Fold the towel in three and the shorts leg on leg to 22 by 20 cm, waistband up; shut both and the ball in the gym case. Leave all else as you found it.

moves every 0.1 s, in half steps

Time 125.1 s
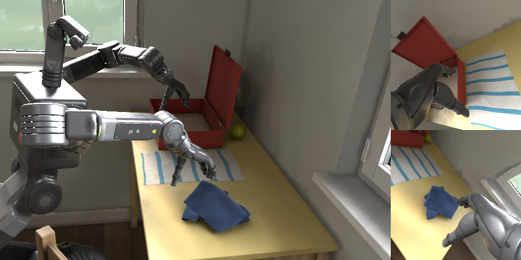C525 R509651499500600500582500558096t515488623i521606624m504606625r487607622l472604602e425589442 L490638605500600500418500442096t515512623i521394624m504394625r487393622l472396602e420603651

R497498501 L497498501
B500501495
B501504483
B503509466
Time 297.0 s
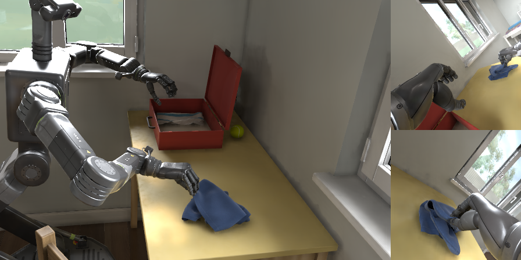C525 R513677525560580496580440495000t515538625i522549625m504550626r488547622l472548610e448631455 L479637623554574460440567544060t515491624i521416625m504416625r487416621l472414610e379617703

R510444501499492502500
R511442504501490503500m500491496
R511442506501490503500
R510440507501490503500
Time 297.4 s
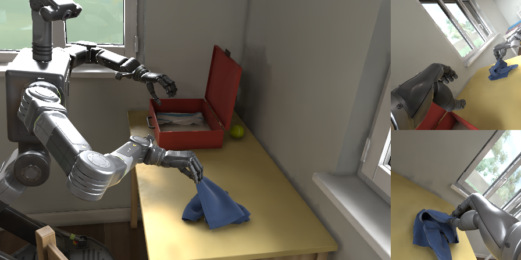C525 R515666526559581500581441500000t514538625i522549625m503549626r488547622l472548610e447625452 L479637623554574460440567544060t515491624i521416625m504416625r487416621l472414610e379617703

R510442507499490502500t504530487
R512440510499490502500
R510442509499490502500e499470496
R509440511502492501500
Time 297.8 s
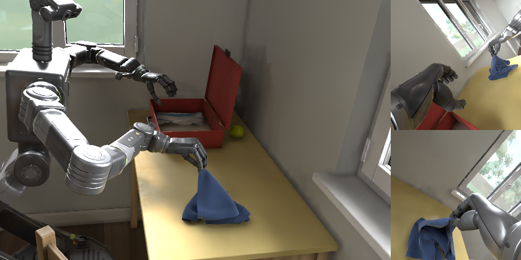C525 R517655528558582503581442506000t514539625i522549625m503549626r488547622l472548610e446620450 L479637623554574460440567544060t515491624i521416625m504416625r487416621l472414610e379617703

R507440511500490500500
R505440512500490500500
R503440511499490502500
R501440511502490501500
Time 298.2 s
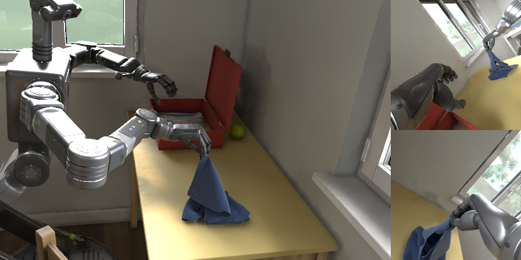C525 R518645530557582507581443510000t514539625i522549625m503549626r488547622l472548610e446615449 L479637623554574460440567544060t515491624i521416625m504416625r487416621l472414610e379617703

R499442510500490500500
R498442508500490500500
R497442510501488498500e494474494
R497440510501488498500
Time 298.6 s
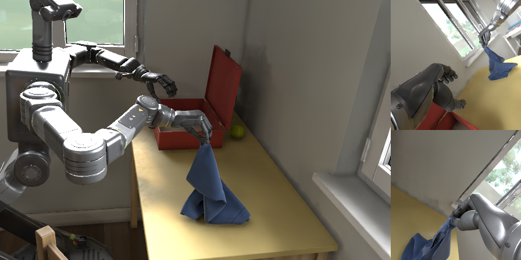C525 R518632533557582512580442517000t514539625i522549625m503549626r488547622l472548610e445611448 L479637623554574460440567544060t515491624i521416625m504416625r487416621l472414610e379617703

R496440511501488498500
R494440511501488498500
R494442511501490498500
R497446510501490496500
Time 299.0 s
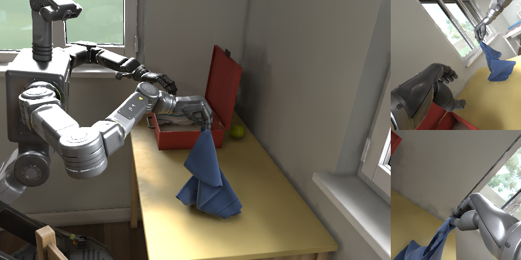C525 R518621535556581516578441523000t514539625i522549625m503549626r488547622l472548610e444607448 L479637623554574460440567544060t515491624i521416625m504416625r487416621l472414610e379617703

R496450511501490496500
R497454510501490496500
R497458510501492498500
R498462508503492499500
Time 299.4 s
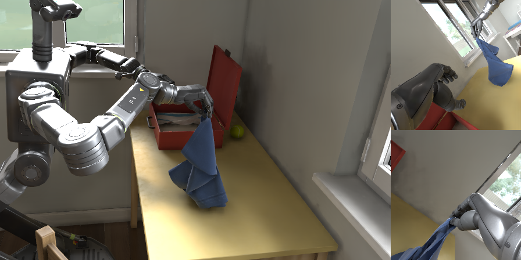C525 R517613537557580520575440527000t514539625i522549625m503548626r488547622l472548610e444605448 L479637623554574460440567544060t515491624i521416625m504416625r487416621l472414610e379617703

R496466507503494499500
R496472505501494496500
R496478505
hold
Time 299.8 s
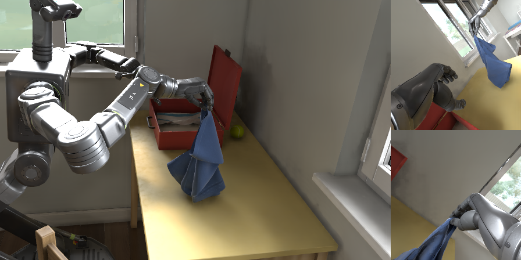C525 R517607539557579522573438529000t514539625i522549625m503548626r488547622l472548610e444604448 L479637623554574460440567544060t515491624i521416625m504416625r487416621l472414610e379617703

R497494501
hold
hold
hold
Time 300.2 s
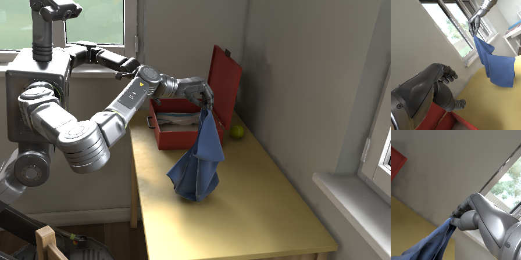C525 R517607539557579522573438529000t514539625i522549625m503548626r488547622l472548610e444604448 L479637623554574460440567544060t515491624i521416625m504416625r487416621l472414610e379617703

hold
hold
hold
hold
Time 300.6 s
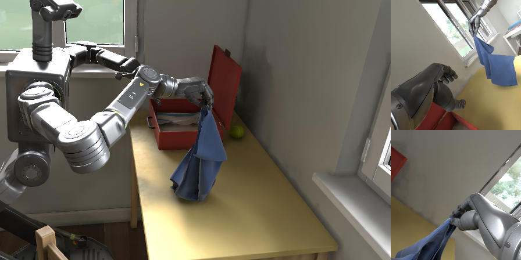C525 R517607539557579523573438529000t514539625i522549625m503548626r488547622l472548610e444604448 L479637623554574460440567544060t515491624i521416625m504416625r487416621l472414610e379617703

hold
hold
hold
hold
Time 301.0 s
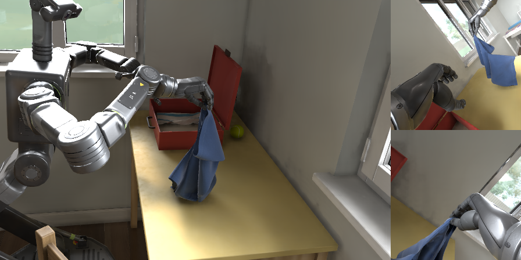C525 R517607539557579522573438529000t514539625i522549625m503548626r488547622l472548610e444604448 L479637623554574460440567544060t515491624i521416625m504416625r487416621l472414610e379617703

hold
hold
hold
hold
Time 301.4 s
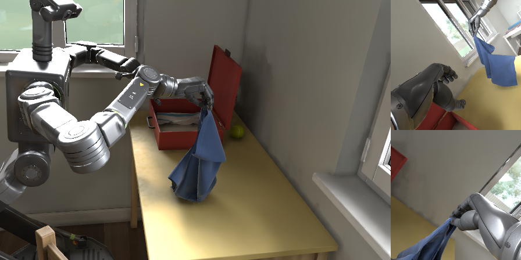C525 R517607539557579522573438529000t514539625i522549625m503548626r488547622l472548610e444604448 L479637623554574460440567544060t515491624i521416625m504416625r487416621l472414610e379617703

hold
hold
hold
hold
